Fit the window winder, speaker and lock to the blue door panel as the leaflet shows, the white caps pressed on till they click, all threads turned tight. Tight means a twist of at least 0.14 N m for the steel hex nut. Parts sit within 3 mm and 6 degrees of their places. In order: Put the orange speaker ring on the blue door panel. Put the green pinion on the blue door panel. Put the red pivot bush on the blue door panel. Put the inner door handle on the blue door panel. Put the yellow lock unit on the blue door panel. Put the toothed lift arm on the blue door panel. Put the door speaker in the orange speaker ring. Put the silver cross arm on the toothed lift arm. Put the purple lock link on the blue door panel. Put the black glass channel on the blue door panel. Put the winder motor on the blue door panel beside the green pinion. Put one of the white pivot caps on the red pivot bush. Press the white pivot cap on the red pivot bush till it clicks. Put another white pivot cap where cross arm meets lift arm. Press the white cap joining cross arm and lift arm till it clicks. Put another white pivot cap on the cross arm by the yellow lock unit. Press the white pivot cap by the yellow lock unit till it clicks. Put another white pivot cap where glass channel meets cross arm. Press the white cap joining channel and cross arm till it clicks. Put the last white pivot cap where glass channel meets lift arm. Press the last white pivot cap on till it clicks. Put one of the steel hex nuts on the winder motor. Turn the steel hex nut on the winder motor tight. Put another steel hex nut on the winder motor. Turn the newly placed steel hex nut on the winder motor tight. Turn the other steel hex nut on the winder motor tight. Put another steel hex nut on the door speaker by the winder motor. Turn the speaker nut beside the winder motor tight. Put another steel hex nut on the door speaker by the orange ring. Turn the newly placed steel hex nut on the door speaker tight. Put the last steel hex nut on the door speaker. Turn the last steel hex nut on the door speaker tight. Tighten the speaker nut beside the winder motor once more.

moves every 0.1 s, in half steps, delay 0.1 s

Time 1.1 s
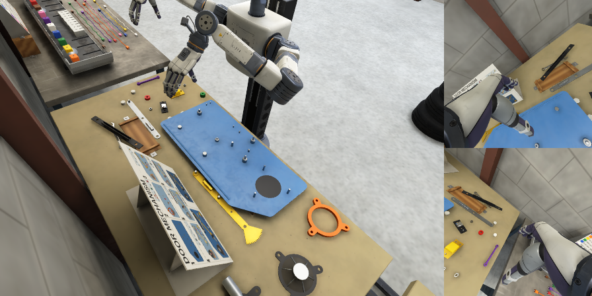C550 R426623539500600500423500436096t515488623i521606624m504606625r487607622l472604602e435617627 L474633433500600500577500564096t515512623i521394624m504394625r487393622l472396602e563622423

hold
B500503500
B500510500
B501519499
B501529499
B500538499
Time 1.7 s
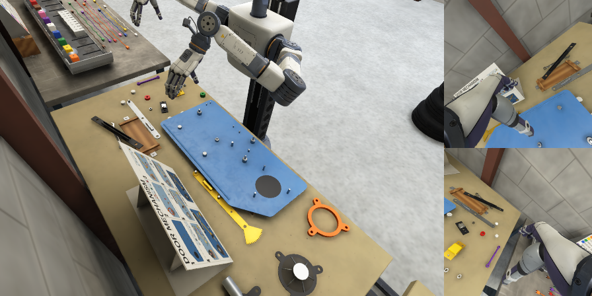C550 R430624534500600500423500436096t515488623i521606624m504606625r487607622l472604602e440617621 L478632428500600500577500564096t515512623i521394624m504394625r487393622l472396602e567622418

B501547499
B502554499
B501560498
B501563498
B502567498
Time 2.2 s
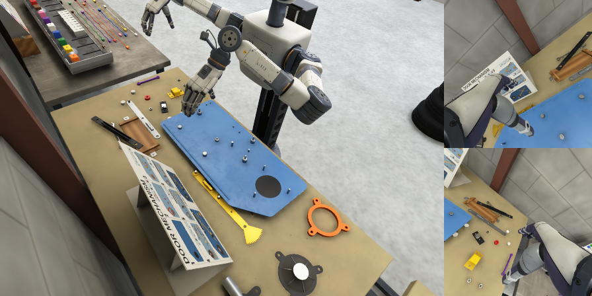C550 R450623509500600500423500436096t515488623i521606624m504606625r487607622l472604602e459617599 L498633402500600500577500564096t515512623i521394624m504394625r487393622l472396602e585622395

B502569498
B501569498
B501569498
B501567498
B500563498
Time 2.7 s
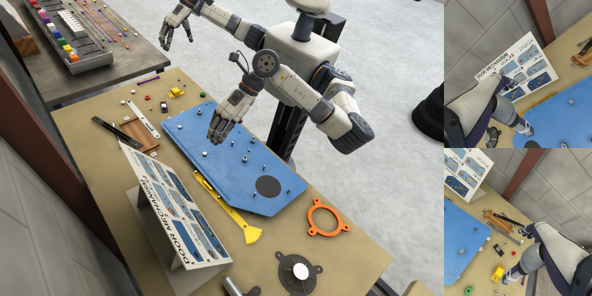C550 R471623483500600500422500437096t515488623i521606624m504606625r487607622l472604602e482617571 L518633376500600500577500563096t515512623i521394624m504394625r487393622l472396602e607622365

B500557499
B501552499
B501544499
B500536499
B500527499
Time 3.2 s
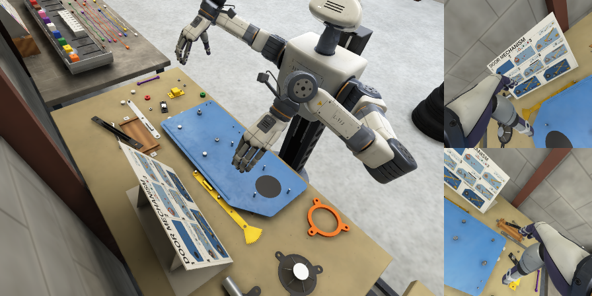C550 R489623462500600500422500437096t515488623i521606624m504606625r487607622l472604602e499617551 L535633354500600500578500563096t515512623i521394624m504394625r487393622l472396602e623622345

B500518499
B500508500
hold
hold
hold
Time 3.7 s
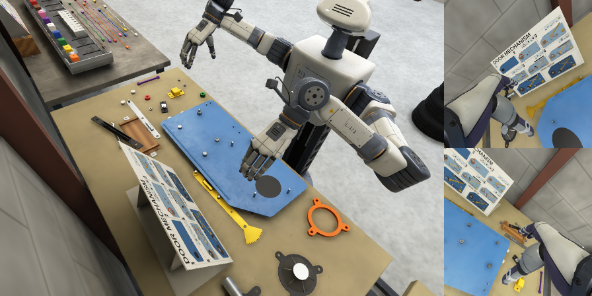C550 R490623460500600500422500437096t515488623i521606624m504606625r487607622l472604602e502617547 L536633353500600500578500563096t515512623i521394624m504394625r487393622l472396602e625622341

hold
hold
hold
hold
hold
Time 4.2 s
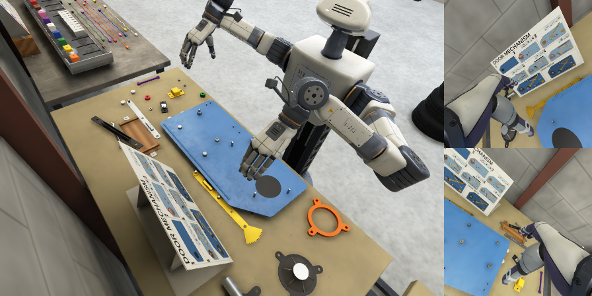C550 R490623460500600500422500437096t515488623i521606624m504606625r487607622l472604602e502617547 L536633352500600500578500563096t515512623i521394624m504394625r487393622l472396602e625622341

hold
hold
hold
R501502498499500498500
R505504496498500494500
R512508490495500489500
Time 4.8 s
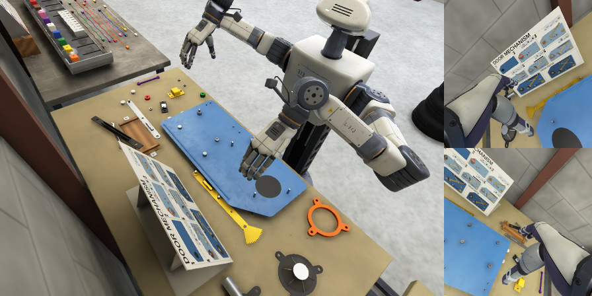C550 R491624459502600499422501437096t515488623i521606624m504606625r487607622l472604602e502617547 L537633352500600500578500563096t515512623i521394624m504394625r487393622l472396602e625622341

R519510486492500486500
R524514482490498480500
R530516481488500474500
R537518476488500466500
R544516472486502460500e499508504
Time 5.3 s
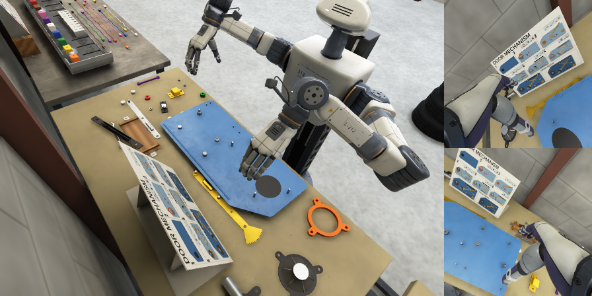C550 R499628454524597490424512437096t515488623i521606624m504606625r487607622l472604602e501619547 L537633352500600500578500563096t515512623i521394624m504394625r487393622l472396602e625622341

R550514470484502455500e499510504
R554508471482506449500e500512506
R560504469483508443500e497518505
R562496469483510436500e500514506
R564488468483512430500
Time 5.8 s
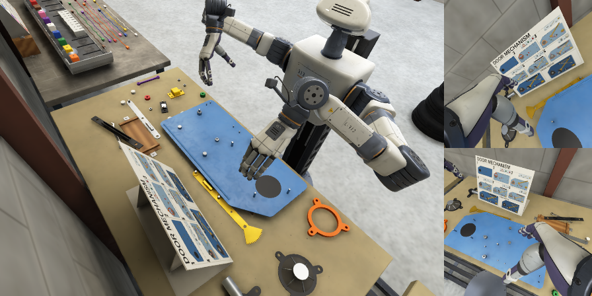C550 R515628446563573475432538437096t515488623i521606624m504606625r487607622l472604602e501622548 L537633352500600500578500563096t515512623i521394624m504394625r487393622l472396602e625622341

R560478469485514423500
R556466471489518416500
R546456473491520409500
R536446474496522403500
R522440475498524398500
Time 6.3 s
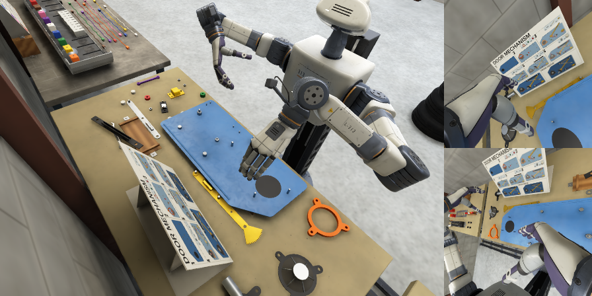C550 R528615438590509457465574442096t515488623i521606624m504606625r487607622l472604602e500627549 L537633352500600500578500563096t515512623i521394624m504394625r487393622l472396602e625622341

R503436474503524393500e503518510
R482434474507524385500
R460436477512524381500
R439446477517524376500
R418458477521522370500
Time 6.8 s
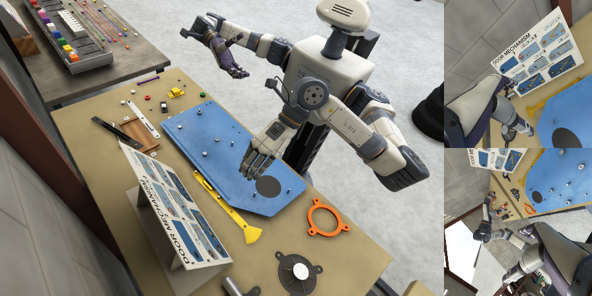C550 R520598431556443440528582450096t515488623i521606624m504606625r487607622l472604602e501632551 L537633352500600500578500563096t515512623i521394624m504394625r487393622l472396602e625622341

R401468478521520370500
R387474480517520371500e504512507
R375482481514522374500e504504505
R370494485515522376500
R371514487515520376500
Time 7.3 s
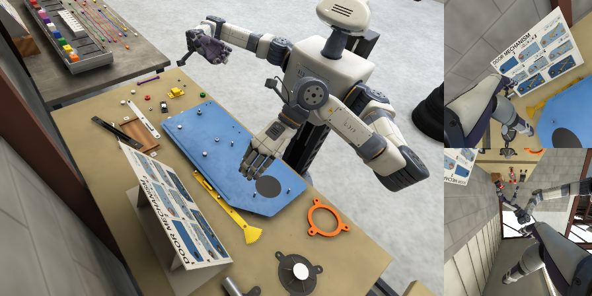C550 R486593426464443427583515447096t515488623i521606624m504606625r487607622l472604602e501635552 L537633352500600500578500563096t515512623i521394624m504394625r487393622l472396602e625622341

R378536491514518374500
R391560493517516376500
R407580497518512373500
R431594500517510376500e501498502
R453604504517508378500e499506498
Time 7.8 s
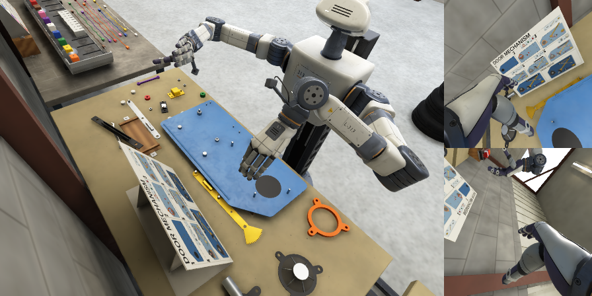C550 R461614424431517430552444435096t515488623i521606624m504606625r487607622l472604602e501636551 L537632352500600500578500563096t515512623i521394624m504394625r487393622l472396602e625622341

R476610505520506381500e502508499
R496610507523506384500
R509596510531506403500
R514574512539500436500
R515550514546492467500
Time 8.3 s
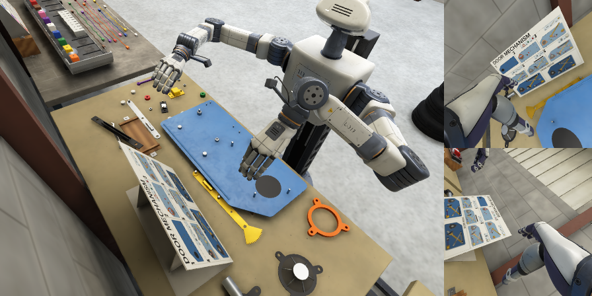C550 R462639427466577446501443418096t515488623i521606624m504606625r487607622l472604602e500636550 L537633352500600500578500563096t515512623i521394624m504394625r487393622l472396602e625622341

R518536518548484486500
R523526522545478490500
R531518526543474491500
R536510529539470492500
R540504530535466491500
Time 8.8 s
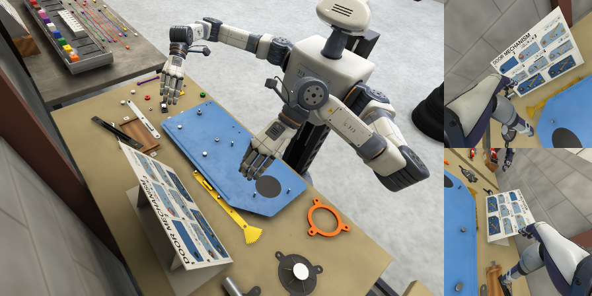C550 R470645434482594472517475405096t515488623i521606624m504606625r487607622l472604602e497633544 L537633352500600500578500563096t515512623i521394624m504394625r487393622l472396602e625622341

R543498531531464493500
R541494531529464491500
R540490534525464492500
R537486533521464494500
R533484532517466495500e498480486
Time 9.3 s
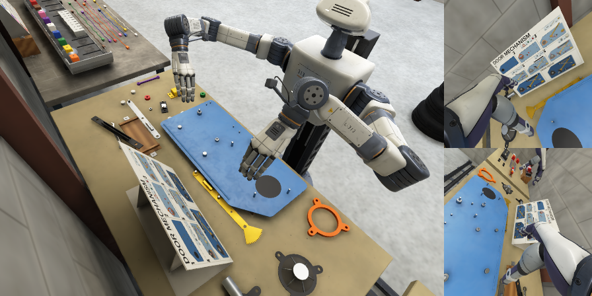C550 R480643443493599489545494411096t515488623i521606624m504606625r487607622l472604602e495630538 L537633352500600500578500563096t515512623i521394624m504394625r487393622l472396602e625622341

R530484529515470493500
R527482527513472494500
R522484525511474495500
R519486521509478495500
R514488519507482496500
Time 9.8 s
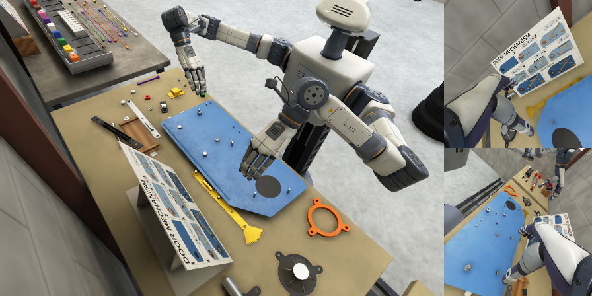C550 R486639450499600498563499423096t515488623i521606624m504606625r487607622l472604602e495627535 L537633352500600500578500563096t515512623i521394624m504394625r487393622l472396602e625622341

R511490515505486496500
R508492512504488499500
R506494506
hold
hold
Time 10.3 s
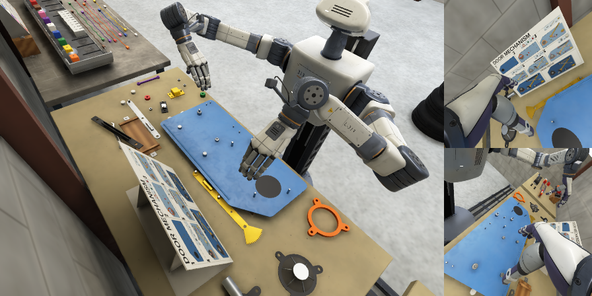C550 R488638452500600500568500427096t515488623i521606624m504606625r487607622l472604602e495626534 L537633352500600500578500563096t515512623i521394624m504394625r487393622l472396602e625622341

hold
L508504500500510500500
L521510500500524500500
L535518498500538500500
L545524497500550500500
L551530497500558500500
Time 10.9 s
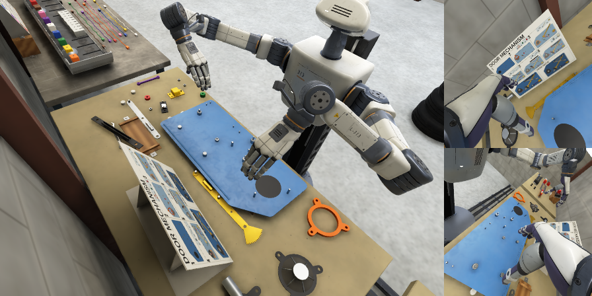C550 R488638452500600500568500427096t515488623i521606624m504606625r487607622l472604602e495626534 L541635352500600500588500548096t515512623i521394624m504394625r487393622l472396602e633627339

L556532498500564500500e578534489
L556530498502566499500
L558530497502566499500
L556532498502566499500
L556532498500566500500
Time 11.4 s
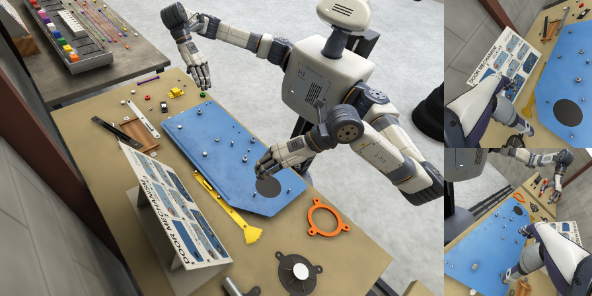C550 R488638452500600500568500427096t515488623i521606624m504606625r487607622l472604602e495626534 L556643352500600500599500489096t515512623i521394624m504394625r487393622l472396602e650635337

L556532498500566500500
L558532497500566500500
L558532497500566500500
L556530498500566500500
L549528498500560500500
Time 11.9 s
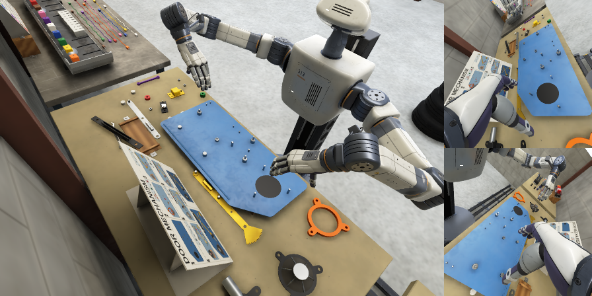C550 R488638452500600500568500427096t515488623i521606624m504606625r487607622l472604602e495626534 L569650351500600500582500442096t515512623i521394624m504394625r487393622l472396602e658641338

L543524497500552500500
L535520498500540500500
L525514499499528498500
L512506498499516498500
L502502499
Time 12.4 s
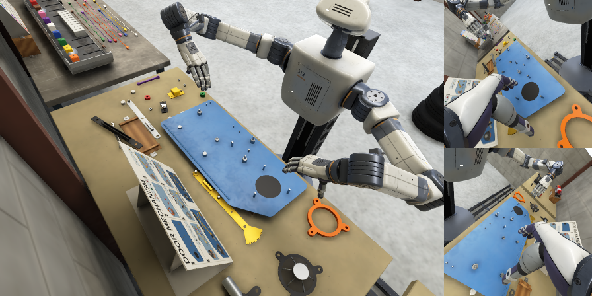C550 R488638452500600500568500427096t515488623i521606624m504606625r487607622l472604602e495626534 L578655351500600500556500417096t515512623i521394624m504394625r487393622l472396602e659644339

hold
hold
hold
hold
Li501500500r500508501l500501501
Li502500500m501500500r500538496l502520507
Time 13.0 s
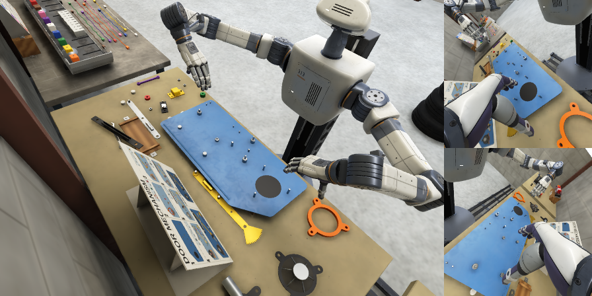C550 R488638452500600500568500427096t515488623i521606624m504606625r487607622l472604602e495626534 L578655351500600500555500416096t515512623i521394624m504394625r488395622l472396602e659644339

Li502500500m502500500r502563471l505552499
Lr502554450l507563471
Lr503528451l505543452
Li501500500l502514460
Ll500500484
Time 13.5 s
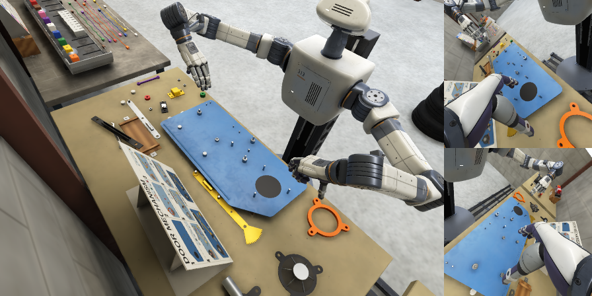C550 R488638452500600500568500427096t515488623i521606624m504606625r487607622l472604602e495626534 L578655351500600500555500416096t515512623i523394624m506394625r490460569l478462565e659644339

Lr500499497l500499496
R501504504500504500500 L506508498500494500500t500489501i500515501m500512500r500499498l501500497e520492502
R503512510500514500500 L517520495500482500500t500488501e542498508
R507522517500530500500 L533536490502466499500t500487501i500513500m500512500e574502517
R511532524499544498500 L548554486502452499500t500488500i500511500m500512500e603498529
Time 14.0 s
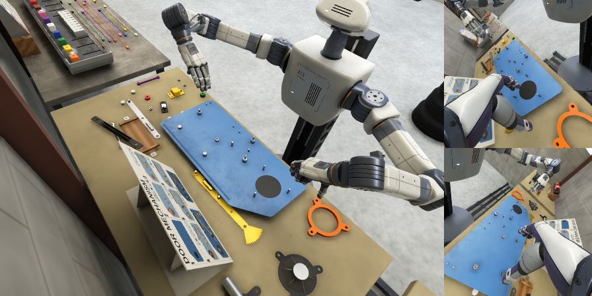C550 R488640453500600500561500421096t515488623i521606624m504606625r487607622l472604602e496627539 L580659350500600500564500423078t515500624i524410625m506406625r490459566l479461560e666643340

R513542529500556500500 L557566483500442500500t500487500i500512500m500512500
R514544533500562500500 L559570482500440500500t500488500i500512500m500512500
R514546533500564500500 L550568485500448500500t500489500i500512500m500512500
R514548533499564498500 L534562490500462500500t500490500i500511500m500512500
R514550533499566498500 L520556492498478501500t500490500i500505500m500511500
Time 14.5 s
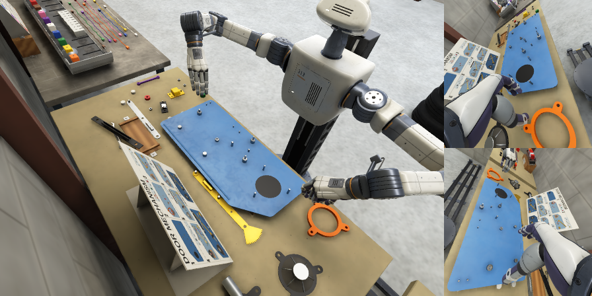C550 R492652462500600500509500400096t515488623i521606624m504606625r487607622l472604602e505632558 L593677346500600501592500460039t515482624i524429626m506426625r490459566l479461559e691639350

R512550534500566500500 L511554495500488500500t500492500i500504500m500505500
R512546532500562500500 L506554498500494500500t500497500m500504500
R513540529500556500500 L502556499i500501500m500501500
R511532522500546500500 L500554500t500496499i500503499m500504499l500499500
R507524517502534499500 L500550500t500499500i500501500m501500500
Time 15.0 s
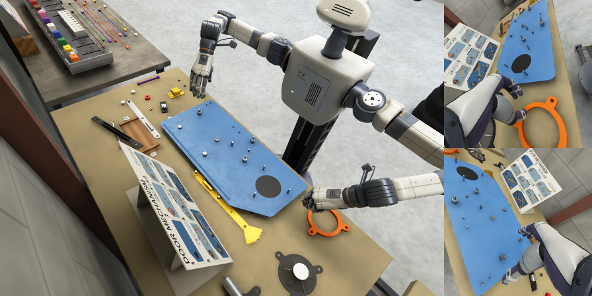C550 R495661469500600500465500406096t515488623i521606624m504606625r487607622l472604602e515635570 L594689345500600500593500464030t515476624i524432625m506432625r490459566l479461559e695638353

R503516510502520499500 L500536500t500496499i500502499m500502499
L499518498t500500501i500499500m500499500
R501502502500502500500
hold
hold
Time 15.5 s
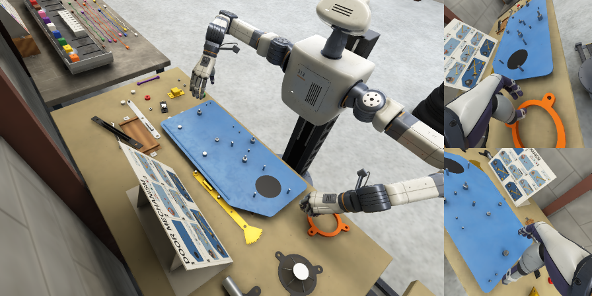C550 R496664470500600500456500410096t515488623i521606624m504606625r487607622l472604602e516636571 L594694345500600500593500463028t515475625i524432625m506432625r490459566l479461559e694639352

L499512498t500500499
L499522498499500502500
L499520498
L500508500
hold
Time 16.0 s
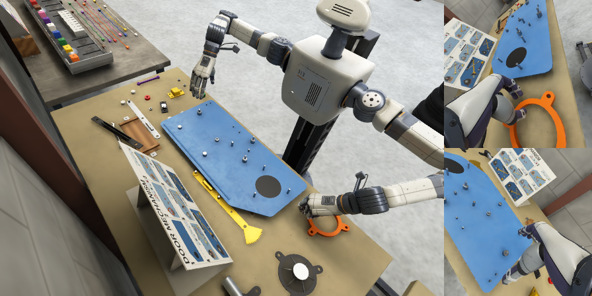C550 R496664470500600500457500410096t515488623i521606624m504606625r487607622l472604602e516636571 L594697345499600500593501463028t515475624i524432625m506432625r490459566l479461559e694639352

hold
L500510500
L500518500
L500522500
L500516500
L500514500
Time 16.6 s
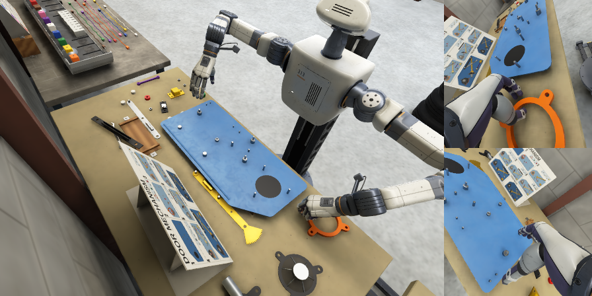C550 R496664470500600500457500410096t515488623i521606624m504606625r487607622l472604602e516636571 L594700345499600500593501463028t515475624i524432625m506432625r490459566l479461559e694640352

L500512500
L500512500
Lt500500501
Lt500498500m500501500
L500512500t500494499i499502499m500503499r500500498l500500498
Lt501491498i499504499m500505499r500500497
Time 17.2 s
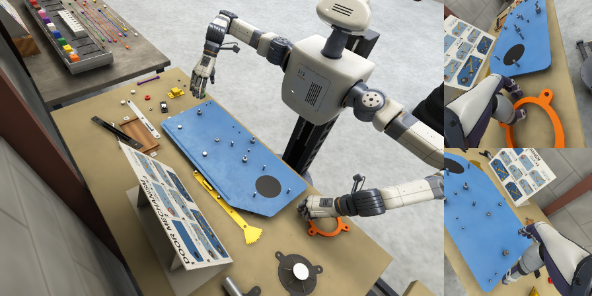C550 R496664470500600500457500410096t515488623i521606624m504606625r487607622l472604602e516636571 L594700345500600499593500464027t515474624i524432625m506433625r490459565l479461559e694640352

L498508501t500492498m500503499l501500497
L498502501t500494499i500502500r500500497
L498498501t499505502i501496502m500496502r500500502l500500502
L501496502500500500500t499509503m500496502r500500502l500500502
Lt500508502i501494502
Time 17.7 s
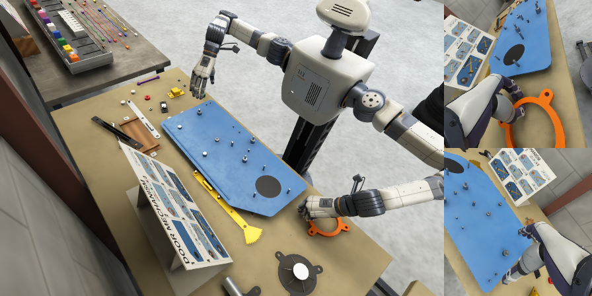C550 R495664470500600500457500410096t515488623i521606624m504606625r487607622l472604602e516636571 L594700345500600500593500463025t515472624i524433626m506433625r490460564l479461558e694640352

L500500500t500505501m500499500r500500502l500500501
Li500500499
Lt500499499
hold
L500500500t500493499i500505500m500505500
Lt500495500i500504500
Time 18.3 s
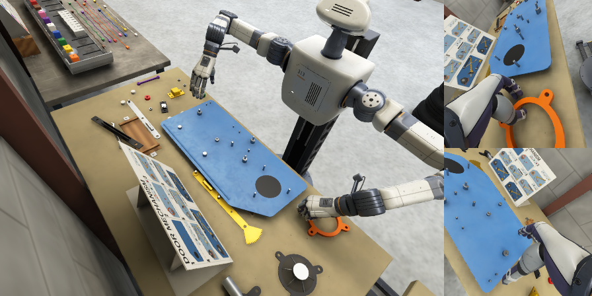C550 R496663470500600500457500410096t515488623i521606624m504606625r487607622l472604602e516636571 L594700345500600500593500464024t515473624i524433625m506434626r490460566l479461559e694640352

Li500504500m500505500
Lt500497500i500505500m500505500
Lt500496500m500505500
Li500505500m500505500
Lt500496500i500505500m500506500
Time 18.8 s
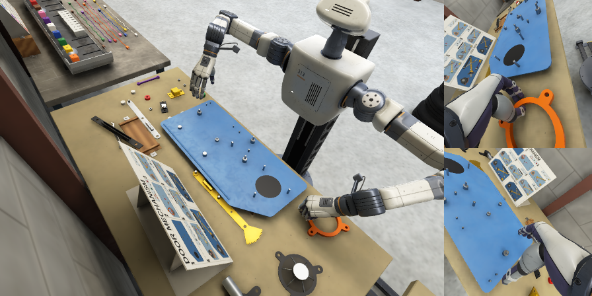C550 R496664470500600500457500410096t515488623i521606624m504606625r487607622l472604602e516636571 L594700345500600500593500463011t515467624i524440625m506442626r490460566l479461559e694640352

Lt500496500i500505500m500506500
Lt500496500i500505500m500506499
Lt500501500i500505500m500500499
Li500505500
Lt501489497i499504498m500506497r500500499
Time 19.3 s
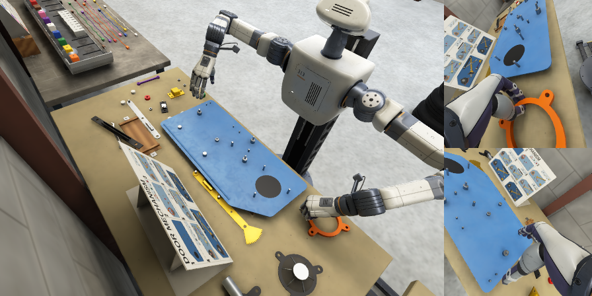C550 R496664470500600500457500410096t515488623i521606624m504606625r487607622l472604602e516636571 L594700345500600500593500464008t515468625i525446626m506444625r490460566l479461559e694640352

Lt502477492i497508496m499512495r500500497l500500498
Lt503468487i496511494m499515493
Lt503470487i497512494r500500497l501500497
Lr500500497
Lt503472488l501499498
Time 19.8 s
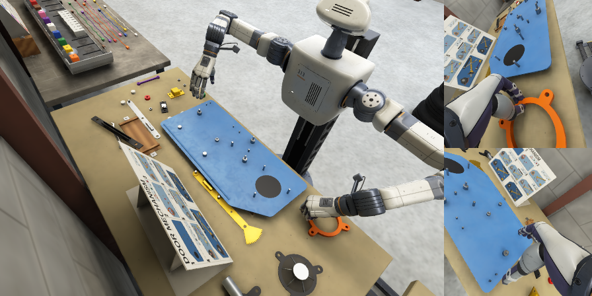C550 R496664470500600500457500410096t515488623i521606624m504606625r487607622l472604602e516636571 L594700345500600500593500464004t516465624i524446625m508446625r491460561l479460555e694640352

Lr500500497l500500498
hold
Li497512495m497515492r499500497l500500498
hold
Lr500499498l500499498
hold
L500498500
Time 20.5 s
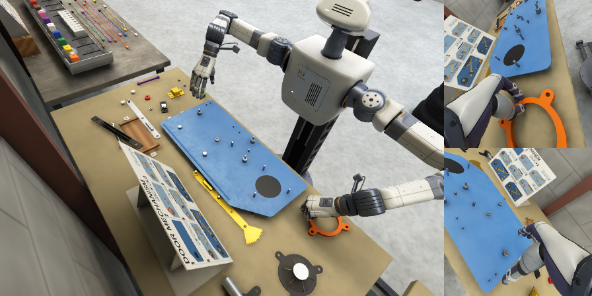C550 R496664470500600500457500410096t515488623i521606624m504606625r487607622l472604602e516636571 L594700345500600500593500463004t517465624i523446625m509446625r490459558l479460553e694640352

L500488500r499499499l500499499
L500472500
L500448500
L500428500t501472487i498511495r500499499l500499499
L498410501
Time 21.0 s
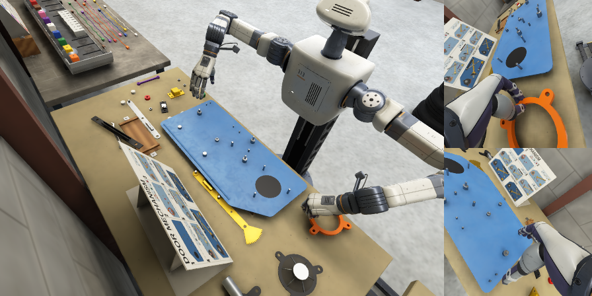C550 R496664470500600500457500410096t515488623i521606624m504606625r487607622l472604602e516636571 L594691345500600500593500464004t517465624i523446625m509446625r490458557l478458551e695638353

L495398504
L479408515i497510496m496516491r500499499
L461428524
L436458538
L417480550t501472488i498512495m500514492
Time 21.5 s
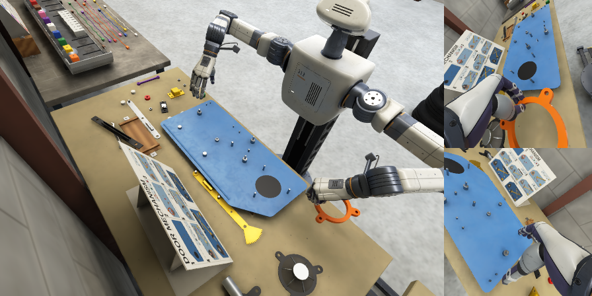C550 R496663470500600500457500410096t515488623i521606624m504606625r487607622l472604602e516636571 L587672349500600500593500464004t516465624i523445625m505447625r490457556l478458551e688641348

L405494560
L404498563m502512494e399528462
L402498563e388522467
L402500561e386518474
L402500561t499472488m499514492
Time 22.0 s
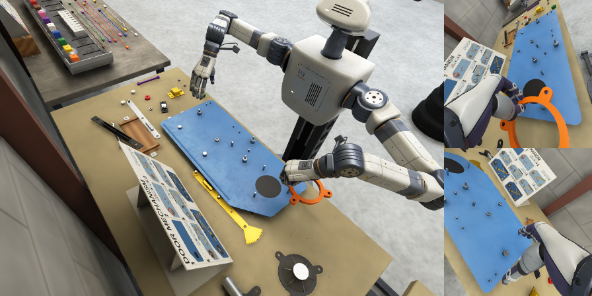C550 R496664470500600500457500410096t515488623i521606624m504606625r487607622l472604602e516636571 L566671363500600500593500464004t517465624i524445625m507447625r490457555l478458551e661648339

L405502560
L423508550
L446514535
L468524520
L485530511
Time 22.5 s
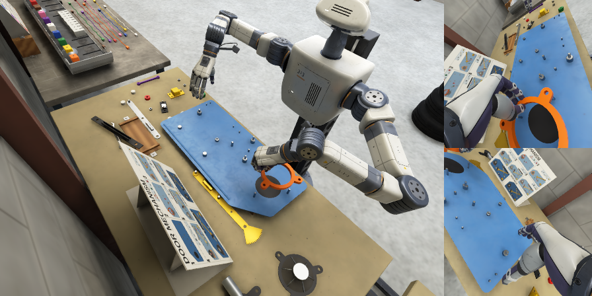C550 R495664470500600500457500410096t515488623i521606624m504606625r487607622l472604602e516636571 L547674375500600500593500464004t516465624i524445625m504447625r490457555l478458551e642651338

L493538504
L497542503
L500542500
L500538500
L502524499t499472488
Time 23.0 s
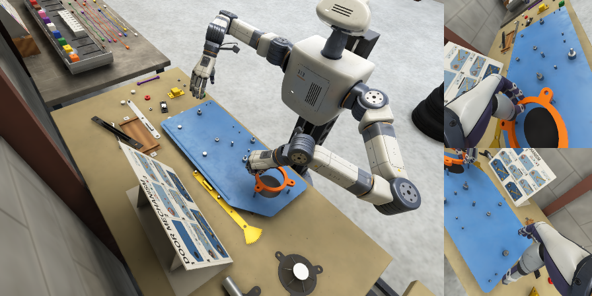C550 R495664470500600500457500410096t515488623i521606624m504606625r487607622l472604602e516636571 L546682376500600500593500464004t516465624i524445625m504447625r490457555l478458551e642656339

L500510500
hold
L500500500
hold
Lt498473488
L500500500499502498500
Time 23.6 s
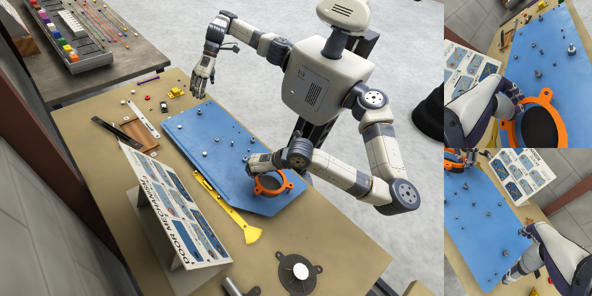C550 R495664470500600500457500410096t515488623i521606624m504606625r487607622l472604602e516636571 L546685376500600500593500464004t515465624i523445625m504447625r490457555l478458551e643656339

hold
L500500500498502499500
L501500502498504499500
L501500502
L500500500499504498500
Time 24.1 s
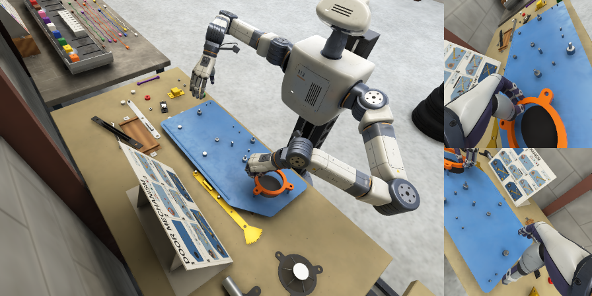C550 R496664470500600500457500410096t515488623i521606624m504606625r487607622l472604602e516636571 L546685376501600498592499461004t515465624i523446625m503447625r490457555l478458551e642656339

L500500500499502496500
L500500500497502497500
L500500500498502499500
L500500500498504499500t497473488
L501500502499504498500
